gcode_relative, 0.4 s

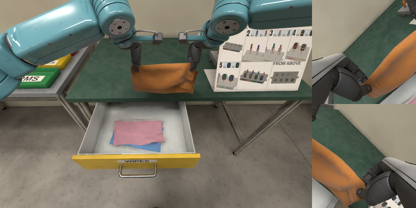R 571 -126 1043, 0 0 -100, 100 1 0, 1, tips 16 42 122, 20 57 125, 4 57 125. L 569 67 1043, 1 0 -100, -100 -1 -1, 0, tips 16 -41 123, 19 -56 125, 5 -55 124. Base. Head 0 49. Camera 165 0 1311, 66 0 -75, 0 -100 0

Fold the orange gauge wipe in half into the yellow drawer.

T1 G91 G1 X0.0 Y0.0 Z0.0 A0.0 B0.0 C0.0 S0.0
M100 (base) -0.4 -0.1 0.0
